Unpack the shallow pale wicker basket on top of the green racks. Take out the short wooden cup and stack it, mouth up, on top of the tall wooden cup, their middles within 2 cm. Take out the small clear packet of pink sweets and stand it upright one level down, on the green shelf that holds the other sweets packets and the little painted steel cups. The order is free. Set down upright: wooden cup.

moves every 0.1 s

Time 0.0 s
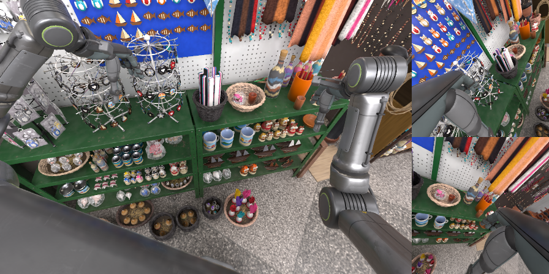C550 R592609367500600500531500595114t518487647i525624648m505625649r485625645l467623622e590622292 L439589376500600500469500405114t518513647i525376648m505376649r485375645l467377622e363580326

R501499498 L501499498
hold
Ri501500500r500488501l500497501
R500499499i502500500m502500500r500451492l502474508
Ri503500500r502430465l507437495 L500498498
Rm502500500r503441437l509429462
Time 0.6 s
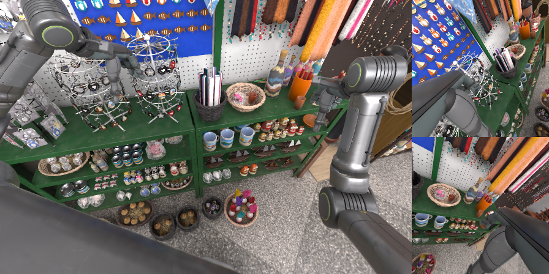C550 R592609367500600500531500595114t518487647i528624649m506625649r486561623l471573626e590622292 L439589376500600500469500405114t518513647i525376648m505376649r485375645l467377622e363580326

Rr503474445l506454446
Rm501500500l501488458
Rl500500484
Rr500500498l501500496 L501499499
Rl501500498
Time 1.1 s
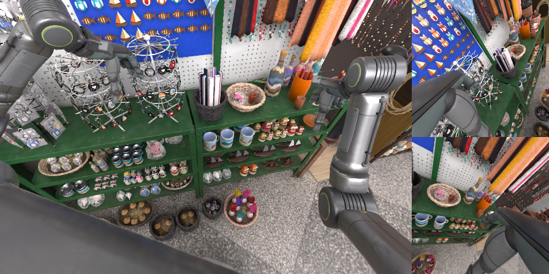C550 R592609367500600500531500595114t518487647i528624648m508625649r488548579l475545575e590622292 L439589376500600500469500405114t518513647i525376648m505376649r485375645l467377622e363580326

Rl501500498 Li501500500r500513501l500503501
Li502500500m501500500r500549492l502526508
Rl500500498 Li503500500m502500500r502570465l507563495
Lm503500500r503558437l509571462
Rl500501499 Lm502500500r502527445l506546446
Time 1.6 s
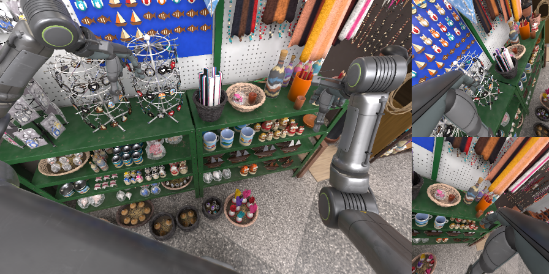C550 R592609367500600500531500595114t518487647i528624648m508625649r488548579l475545572e590622292 L439589376500600500469500405114t518513647i528376648m507376649r488452595l474452602e363580326

Rl500501499 Lr501505471l501513458
Ll500500484
Ri500499500 Lr501500498l501500496
R499498504501499499500t500504501i500494501m500496500 L500499497l501500498
R496495513501497497500t500507501i500491501m500493500 L500501494500501501500l501500498
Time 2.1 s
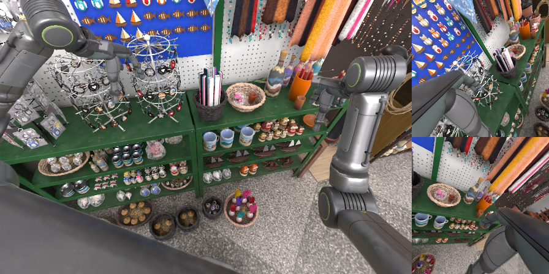C550 R592609368501600500530500595114t518489648i528620649m508622649r488548579l474546571e590622292 L439589376500600500469500405114t518513647i528376648m508376649r489453579l475455574e363580326

R490491527502495495500t500510501i500489500m500490500 L500502492
R485486540502492492500t500510500i500490500m500490500 L500503491500502501500l501499499
R480483551503490490500t500510500i500490500m500489500 L500503491500502501500l500499499
R477481559503489488500t500510500i500490500m500489500 L500503490500502501500
R475480562504488487500t500511500i500489500m500489500 L500503489500502501500l500499499
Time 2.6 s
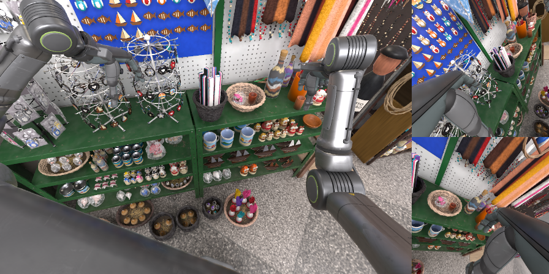C550 R585604387512599503518495598080t518506648i528602649m507605649r488548579l474546571e582614301 L439590373498600500467499406114t518513647i528376648m508376649r489453579l475454572e362580324

R474479564504488486500t500511500i500490500m500489500 L501503488500502502500l500499499
R474478564505488486500t500510500i500496500m500494500 L500504487500503502500
R474478564505488485500t500503500i500496500m500495500 L500504485500503502500
R473478564505487485500t500503500i500498500m500496500 L500505485500503502500
R473479564505487485500m500498500 L500504485499503502500
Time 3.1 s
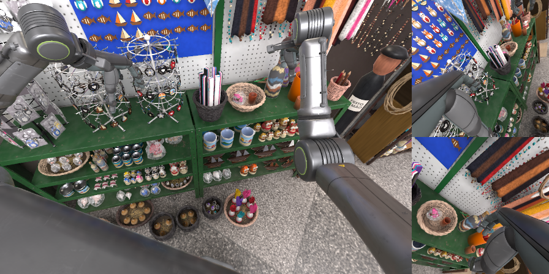C550 R576596414531595511500489599061t518516648i528594649m507595649r488548579l474546571e571598313 L439593368496600500463498407114t518513647i528376648m508376649r489453579l475453571e360580322

R473479562506487486500t500513499i500493499m500494499r500500497l501501498 L500504486
R475480560506488486500t500501500i501500500m500499500r500499500l501500500 L500504488499502501500
R477481555506488487500t500499500i500501500r500500501 L501503489500502501500
R479482548505489488500 L501503489500502501500
R482484541505490490500 L501502490500502501500
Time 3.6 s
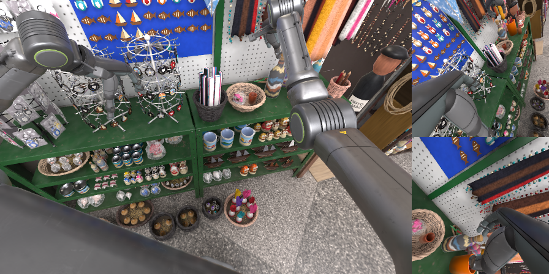C550 R566588438545587521481486597057t518519648i528593649m507593649r488548579l475546571e564576322 L439595364494600499461497408114t518513647i528376648m508376649r489453579l475453571e359580320

R485486535505491492500 L500502491499502501500
R487488530505492493500 L500502491500502501500
R489490523505494494500 L500502492500502501500
R494492513 L501501493
hold
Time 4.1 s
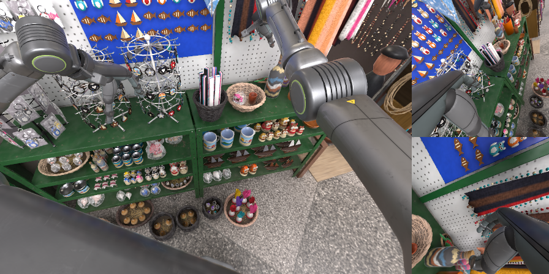C550 R561584449551581529472484594057t518518648i528593649m507593649r488548579l475546571e558556326 L439596361493600499458496409114t518513647i528376648m508376649r489453579l475453571e358579319

hold
R502499496501499500500
hold
hold
R500498496
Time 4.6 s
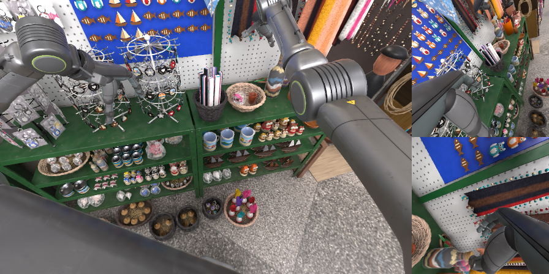C550 R561584450551581531471483594057t518518648i528593649m507593649r488548579l475546571e558557326 L439596361493600499458496409114t518513647i528376648m508376649r489453579l475453571e357579319

hold
hold
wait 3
L501498498
L501497497
hold
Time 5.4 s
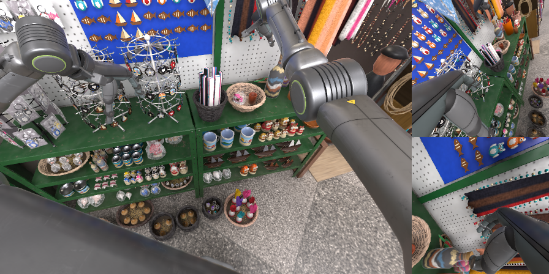C550 R561584450551581531471483594057t518518648i528593649m507593649r488548579l475546571e558556326 L439596361493600499458496409114t518513647i528376648m508376649r489453579l475453571e358579319

hold
R501499496
hold
hold
hold
R501500496 L501500498
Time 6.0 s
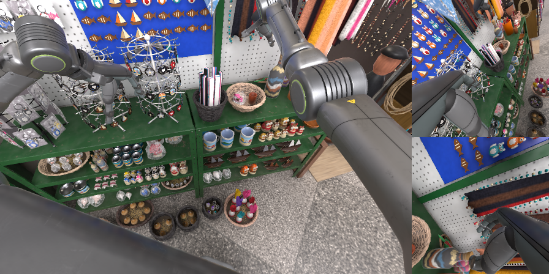C550 R561584450551581531471483594057t518518648i528593649m507593649r488548579l475546571e558556326 L439595361493600499458496409114t518513647i528376648m508376649r489453579l475453571e358579319

R501503496e498497501 L501503498e503510502
R501508496e498502501 L501508498e503515502
R501515495e498509501 L501514499e503520502
R501520496e498515500 L501520499e502526501
R501526496e498520500 L500526499e502531500
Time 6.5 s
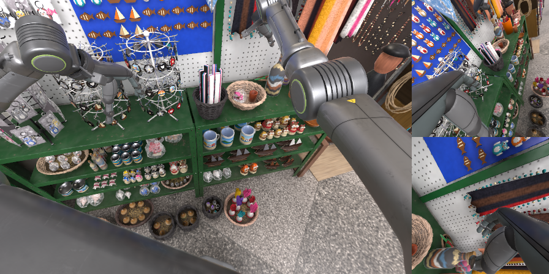C550 R561584450551581531471483594057t518518648i528593649m507593649r488548579l475546571e558556326 L439596361493600499458496409114t518513647i528376648m508376649r489453579l475453571e358579319

R501531496e498525500 L500532498e502537499
R501534496e498527500 L500534498e503540498
R501532495e498525500 L501532498e503538499
R501528496e498522500 L501527498e503533500
R501525496e498520501 L501525498e502530501
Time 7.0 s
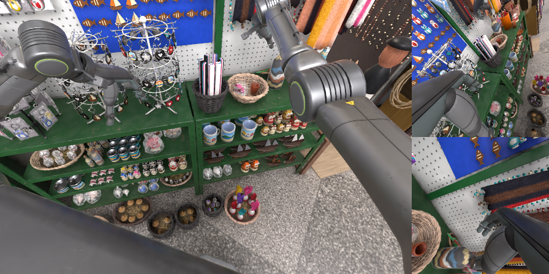C550 R561586450551581531471483594057t518518648i528593649m507593649r488548579l475546571e558557326 L439597361493600499458496409114t518513647i528376648m508376649r489453579l475453571e358581318

R501526496e498520501 L500525498e502530501
R501527496e498521501 L500527499e502532501
R501528496e498523501 L500528499e502533501
R501528496e499524501 L501529499e502534501
R501528496e499524501 L501529498e502534501
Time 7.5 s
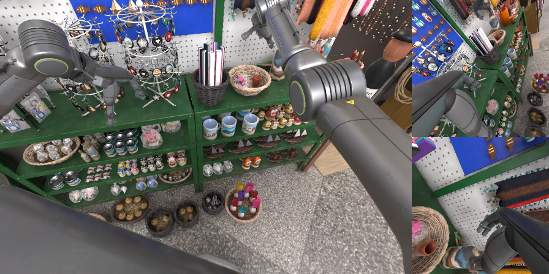C550 R561586450551581531471483594057t518518648i528593649m507593649r488548579l475546571e558557326 L439597361492600499458496409114t518513647i528376648m508376649r489453579l475453571e358581319

R501528496e499524501 L501528498e502533501
R501528496e498524501 L500528498e502533501
R501530496e498524500 L500529499e502534500
R501528496e498523500 L500527499e502532500
R501527496e498522500 L501526499e502532500
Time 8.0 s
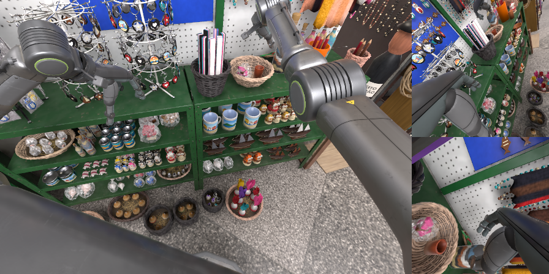C550 R561586450551581531471483594057t518518648i528593649m507593649r488548579l475546571e558557326 L439597361493600499458496409114t518513647i528376648m508376649r489453579l475453571e358581319

R501523496e498520501 L501524499e502529501
R501524496e498520501 L501525498e502530501
R501526496e498522501 L500526498e502531501
R501527496e498522501 L500527498e502531500
R501527496e498522500 L500526499e502531500
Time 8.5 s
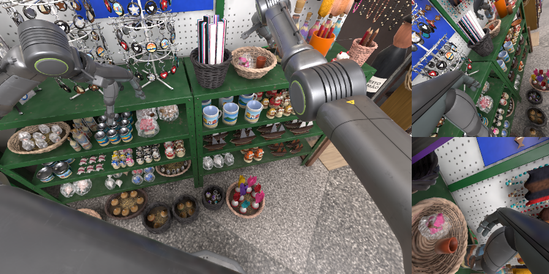C550 R561586450551581531471483594057t518518648i528593649m507593649r488548579l475546571e558557326 L439597361492600499458496409114t518513647i528376648m508376649r489453579l475453571e358581319

R500524496e498519501 L500524499e502528501
R500522496e498519501 L500521499e501526502
R501518496e498517501 L500518498e501522503
R501513496e499511501 L501513498e501518503
R501507497e499504501 L501508498e501513502
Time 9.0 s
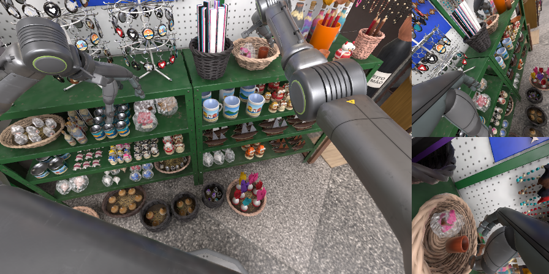C550 R561585450551581530471483594057t518518648i528593649m507593649r488548579l475546571e558556326 L439596361492600499458496409114t518513647i528376648m508376649r489453579l475453571e358580319

hold
hold
hold
hold
R501510497
R500520497
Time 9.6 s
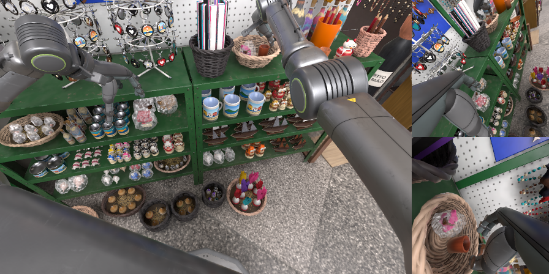C550 R561584450551581531471483594057t518518648i528593649m507593649r488548579l475546571e558555326 L439595361493600499458496409114t518513647i528376648m508376649r489453579l475453571e358579319

R499528497
R499528497
R500524497
R501520496
R501512496
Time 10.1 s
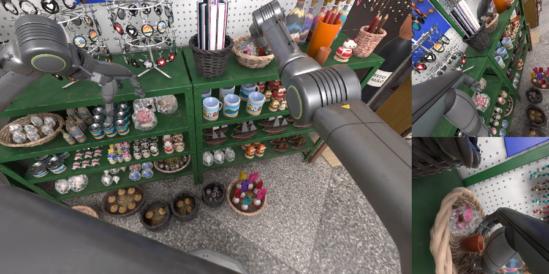C550 R561594450551581530471483594057t518518648i528593649m507593649r488548579l475546571e557559326 L439595361493600499458496409114t518513647i528376648m508376649r489453579l475453571e358579319

hold
hold
hold
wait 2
R501500496t500504500i500497500m500496500
Rt500505500i500495500m500495500
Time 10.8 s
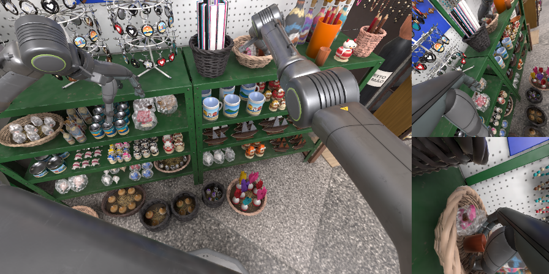C550 R561597450551581531471483594056t518519648i528593649m507593649r488548579l475546571e557560325 L439595361493600499458496409114t518513647i528376648m508376649r489453579l475453571e358579319

Rt500505500i500495500m500495500
Rt500504500i500495500m500495500
Rt500504500i500495500m500495500
Rt500504500i500495500m500495500
Rt500504500i500495500m500495500
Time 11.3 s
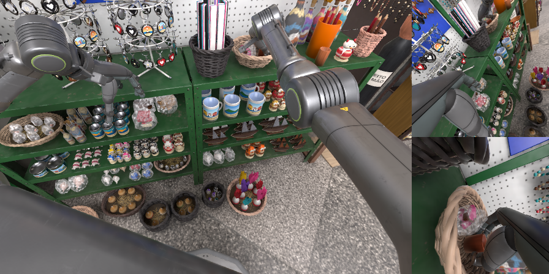C550 R561597450551581531471483594039t518526648i528583649m507583649r488548579l475546571e557561325 L439595361493600499458496409114t518513647i528376648m508376649r489453579l475453571e358579319

Rt500504500i500495500m500495500
Rt500505500i500495500m500498500
Rt500499500i500498500m500500499
Rt500505499i500498499m500497499r500500499l500500499
R501498496t501511497i499496498m500494498r500500496l500500497
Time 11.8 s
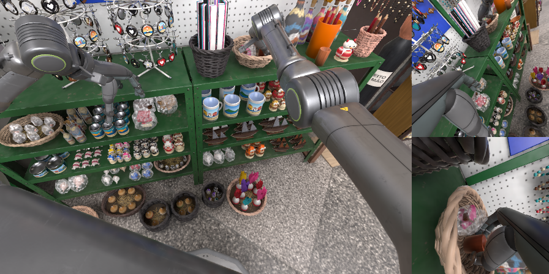C550 R561597450551581531471483594035t518527648i528580649m507581649r488548578l475546571e557561325 L439595361493600499458496409114t518513647i528376648m508376649r489453579l475453571e358579319

R501489497500501500500t501515496i499494498m500493498l501500497
R501478497t501514497r500500496l501501497
R504463496500499500500i499493499r500500497l501501497
R509455494500497501500r500500497l501500497
R521456491500493501500r500500497l500500497
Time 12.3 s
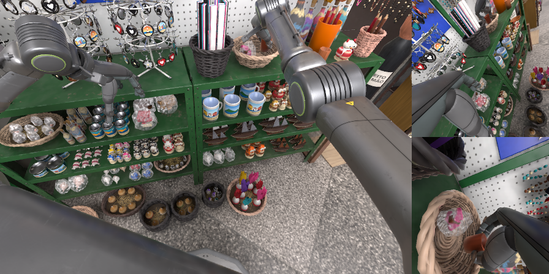C550 R562586450550581531470483594033t518530648i528580649m507580649r488548573l475547565e558557326 L439595361493600499458496409114t518513647i528376648m508376649r489453579l475453571e358579319

R532462488500490500500r500501497l500500497
R541470485500487500500r500501497
R552478483500484500500r500501497l500501497
R561486481500483500500
R567493481500482500500r499501498
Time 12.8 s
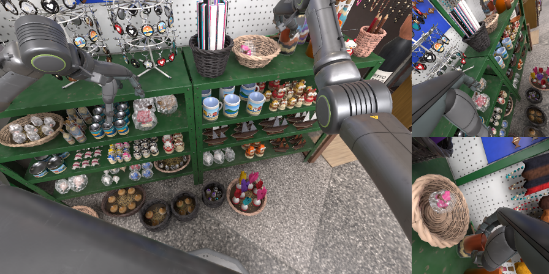C550 R580576445543581540452483586033t518530648i528580649m507580649r489549568l474548561e575566325 L439595361493600499458496409114t518513647i528376648m508376649r489453579l475453571e358579319

R570498482500483500500r499502499l500501499
R571500485500483501500
R569501489500484501500
R565502494500486501500r500501499l500501500
R558502497500489500500
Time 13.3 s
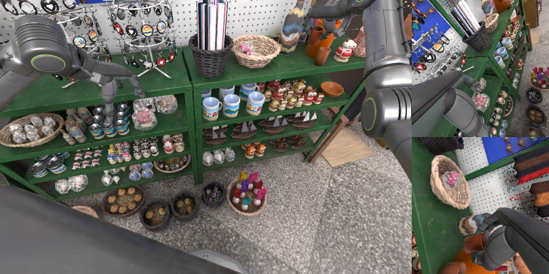C550 R607576442533581549433483573033t518530648i528580649m507580649r488551567l474550561e598565320 L439595361493600499458496409114t518513647i528376648m508376649r489453579l475453571e357579319

R549502497500492500500
R539503497500494500500
R528507497
R519509497500498500500
R510507497500499500500
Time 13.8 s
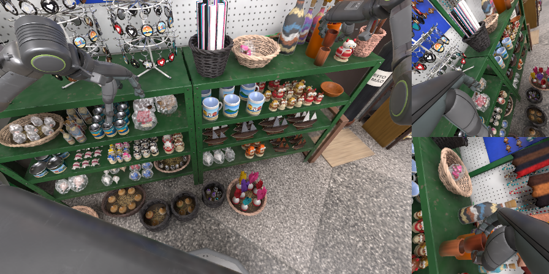C550 R620579442529581551428483568033t518530648i528580649m507580649r488551567l474550561e605555319 L438595361493600499458496409114t518513647i528376648m508376649r489453579l475453571e357579319

hold
hold
R499499496
hold
hold
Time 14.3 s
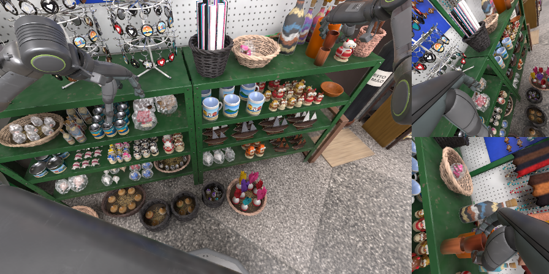C550 R621580442529581551428483568033t518530648i528580649m507580649r488551567l474550561e606554319 L438595361493600499458496409114t518513647i528376648m508376649r489453579l475453571e357579319

R500499497
hold
hold
R500501498
R500503498
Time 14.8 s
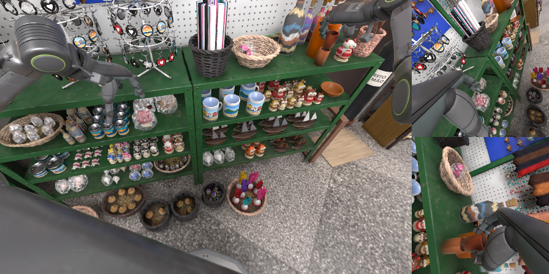C550 R621580442529581551428483568033t518530648i528580649m507580649r488551567l474550561e605554319 L438595361493600499458496409114t518513647i528376648m508376649r489453579l475453571e357579319

R500505499
R500506499
R500506498
R500505497
R500504496
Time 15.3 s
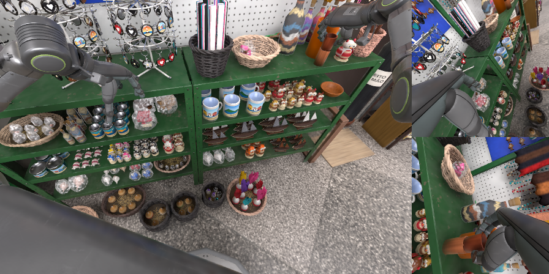C550 R621583443529581551428483568033t518530648i528580649m507580649r488551567l474550561e605553319 L438595361493600499458496409114t518513647i528376648m508376649r489453579l475453571e357579319

hold
hold
Rt503512498i499492498
hold
Rt501506499i500496499m500497499 L505497501t500497501i500506501m500503500
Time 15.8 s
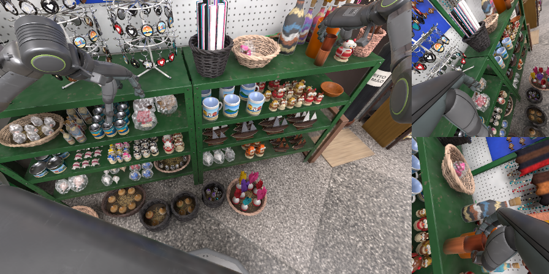C550 R621583443529581551428483568033t518529648i528580649m507580649r488551567l474550561e605554319 L438595361493600499458496409114t518513647i528376649m508376649r489453579l475453571e357579319

R500499497t499500500i500501500m500501500 L513494504502501498500t500493501i500509501m500507500
R500498497 L525490508503503496500t500490501i500511500m500510500
Rt500499500i500501500m500501500 L537487512505505494500t500490500i500510500m500511500
Ri500501500m500501500 L548484515506506492500t500490500i500510500m500511500
Rt500499500i500501500m500501500 L556482517507507491500t500490500i500510500m500511500
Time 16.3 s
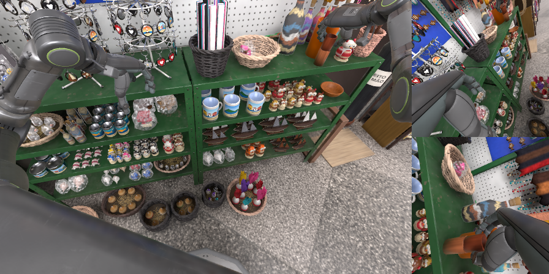C550 R621583443529581551428483568036t518527648i528582649m507582649r488551567l474550561e605553319 L449592365498600504455503411091t518500648i528392649m508390649r489453579l475453571e369588328

R500496496t500495500i500505500m500505500r500500501 L561480519507507490500t500489500i500509500m500510500
R500490496t500492500i500509500m500509500r500498505l500500503 L562479520507507490500t500496500i500504500m500505500
R499482493499499501500t500490500i500511500m500511500r500499504l501498506 L563479521507506490500t500496500i500503500m500505500
R497472488498498502500i500508500m500508500r500498508l501496505 L563480521507506491500t500497500
R496465477494497504500l501498505 L563480521507505492500t500493500i500504500m500504500r500499499l500500499
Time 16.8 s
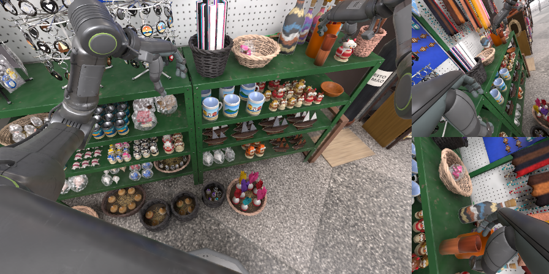C550 R620577441528582550428483567059t517517648i528594649m508594649r488549574l474547566e605551319 L477584375514598513447519417070t518489648i528401649m508401649r489453579l475453571e402603343

R496460463490496505500r500499505l500500503 L563480522508504493500t500501500i500501500m500501500r500499500
R504463455489498506500l500500503 L561480523507502494500t500499500m500501500
R517471453492502505500r500500502 L559481522506501495500t500501500i500498500m500499500
R530481457497507503500 L557482522505500497500i500499500
R542489466502513501500l501500501 L559483524505498499500l500500501
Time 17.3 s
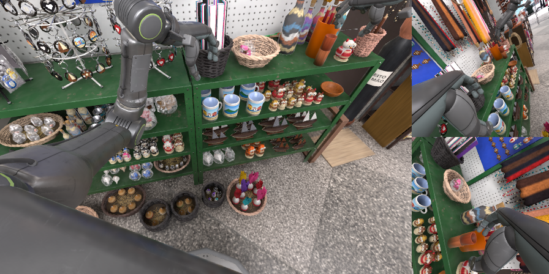C550 R625565425524588542430486570060t517516648i528594649m508595649r488548578l474546570e614555315 L501576385522596520447529420068t518488648i528402649m508401649r489452579l474453570e437608348

R548494473506518499500 L561484526504497501500
R551496478508520497500 L563486528502495503500
R549497481508520495500 L563489531500493504500
R543496483507518495500 L561492536497490506500
R535496487506515496500 L556494541495488508500
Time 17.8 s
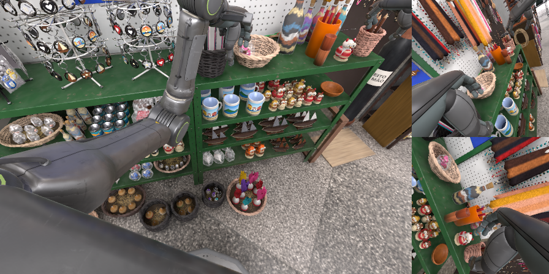C550 R645564417538582542449480584060t517516648i528594649m508595649r488548578l475547571e624568306 L526571398515597520452525416069t518488648i528402649m508401649r489452579l474453571e471602346

R521497492504510497500 L548497547494486509500
R510498495 L540500550494485509500
L531502551494484507500
L524503550495485505500
R498498499 L519504549496485504500
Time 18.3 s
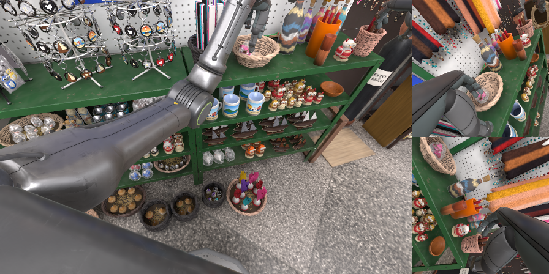C550 R650563416543580542455479587060t517516648i528594649m508595649r488548578l475547571e626570304 L541572416501599511466511407069t518488648i528402649m508401649r489452579l474453571e488584348

L514505547497486503500
L510506546498487502500
L507507544498487500500
L503508541498488499500
L499509537498488498500
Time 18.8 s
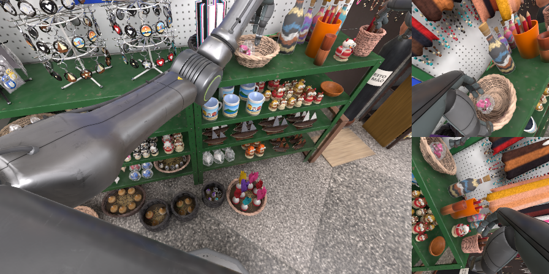C550 R650563416543580542455479587060t517516648i528594649m508595649r488548578l475547571e626570304 L547575435496600504484504401069t518488648i528402649m508401649r489452579l474453571e493566351

L496510535498488498500
L492512532498488497500
L489515529498487497500
L487518523498489496500
L487520515499491497500
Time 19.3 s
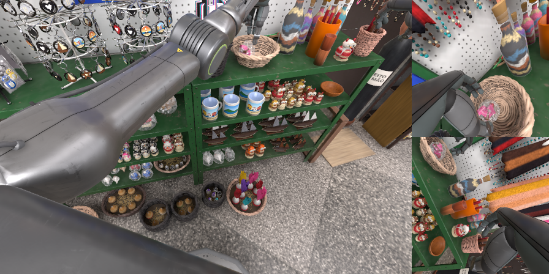C550 R649563416543580542455479587060t517516648i528594649m508595649r488548578l475547571e626570304 L545581446498600499500499400069t518488648i528402649m508401649r489452579l474453571e495548352

L489517508
L491511503
hold
hold
hold
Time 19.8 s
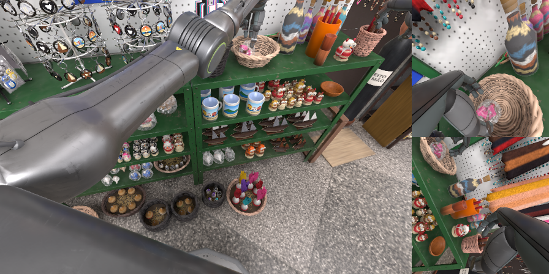C550 R650563416543580542455479587060t517516648i528594649m508595649r488548578l475547571e626570304 L544585448500600500503500400069t518488648i528402649m508401649r489452579l474453571e495547352

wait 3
R498498499 L497499497
hold
R497497498
hold
hold
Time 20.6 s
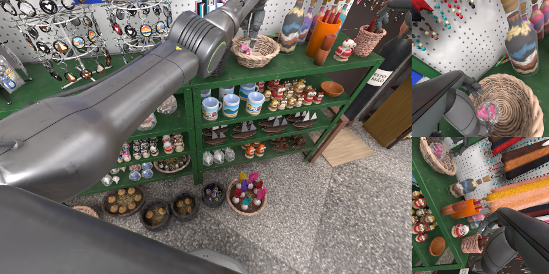C550 R649563415543580542455479587060t517516648i528594649m508595649r488548578l475547571e626570304 L544585448500600500503500400069t518488648i528402649m508401649r489452579l474453571e495547352

hold
L498502492499502500500i500499500
L497506488499505501500
L494514491499506500500
L491521498500506499500
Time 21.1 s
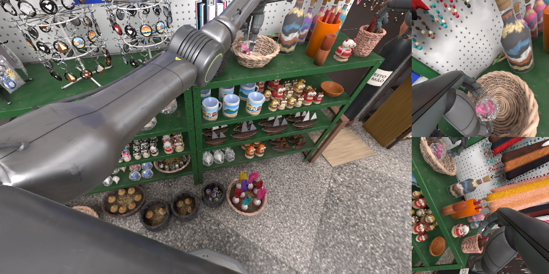C550 R649563415543580542455479587060t517516648i528594649m508595649r488548578l475547571e626570304 L543587446499600499499499400069t518488648i528401649m508401649r489452579l474453571e493553353

L491525504501505499500
L492526504
L495523502
L496519500
L497514499
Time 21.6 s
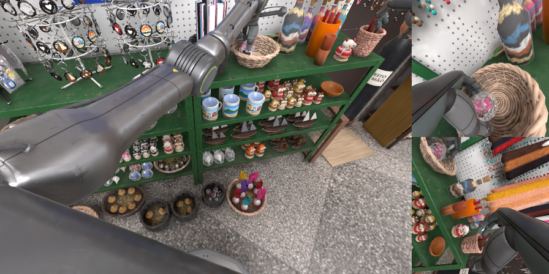C550 R649563415543580542455479587060t517516648i528594649m508595649r488548578l475547571e626570304 L542597448500600500495500400069t518488648i528401649m508401649r489452579l474453571e491561353

L497511498500500499500
L498508498
hold
hold
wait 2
Lm500499500
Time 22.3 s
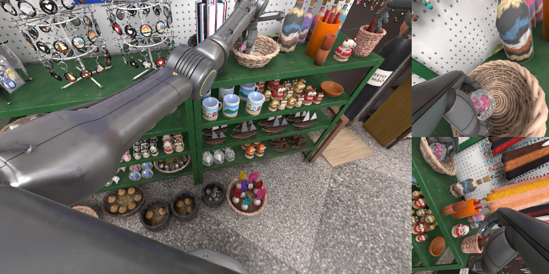C550 R649563415543580542455479587060t517516648i528594649m508595649r488548578l475547571e626570304 L542600449500600500495500400069t518488648i528401649m508401649r489452579l474453571e490563353

hold
L496499497
L495499497
hold
L496498498
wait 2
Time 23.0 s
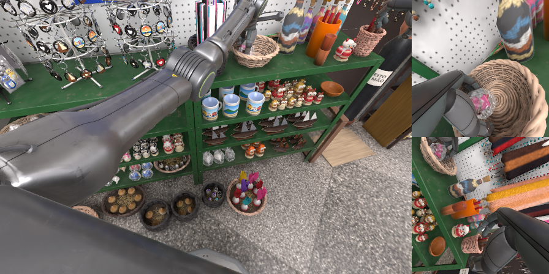C550 R649563415543580542455479587060t517516648i528594649m508595649r488548578l475547571e626570304 L541600448500600500495500400069t518488648i528401649m508401649r489452579l474453571e489565353

hold
Lt500498500i500502500m500503500
Lt500495500i500505500m500505500
Lm500505500
Lt500496500i500505500m500505500
Lt500496500i500505500m500505500
Lt500496500i500505500m500505500
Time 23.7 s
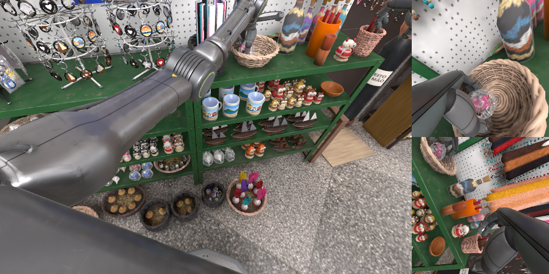C550 R649563415543580542455479587060t517516648i528594649m508595649r488548578l475547571e626570304 L541600448500600500495500400058t518483648i528406649m508407649r489452579l474453571e489565353

Lt500496500i500505500m500505500
Lt499496500i500506500m500505500
Lt499500500i500501500m500505500
Lm500505500
Lt500496499i500503499m500501499l501500499
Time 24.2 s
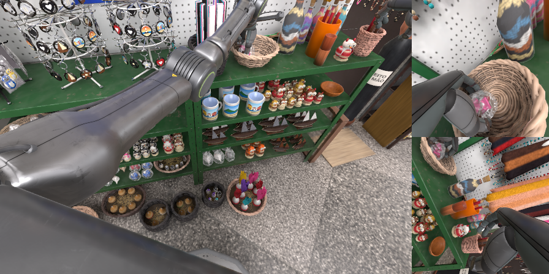C550 R649563415543580542455479587060t517516648i528594649m508595649r488548578l475547571e626570304 L541600448500600500495500400050t518481648i528411650m507414649r489452579l474453571e489565353

Lt501490499i500506499m500502499r500500497l501500498
Lt501485498i499507499m500504498l501500497
Li499507499r499500496l501500497
L498497498i499508499m500506499r499500496l501500497
L498493498l501500497
